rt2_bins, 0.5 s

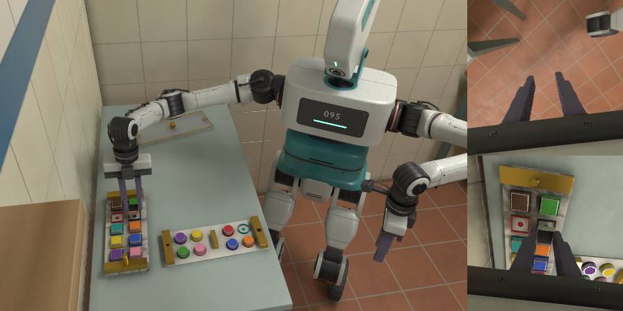R 500 -496 57, 15 9 -98, -50 87 0, 29. L 450 210 113, 0 0 -100, -100 3 0, 38. Base. Camera 1256 33 1014, -73 -22 -64, -32 94 5

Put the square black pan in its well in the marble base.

0 128 129 120 128 128 130 217 128 128 128 128 128 128 179 128 128 128
